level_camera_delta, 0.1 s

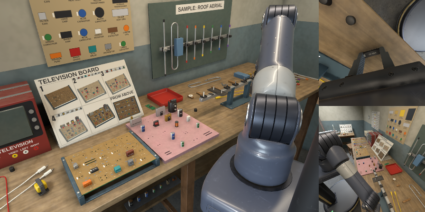R 478 560 1002, 0 100 0, 1 0 -100, 39. Base. Camera 564, -2 47 88, 100 4 0

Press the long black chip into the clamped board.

R499474500500500500490 B500500500
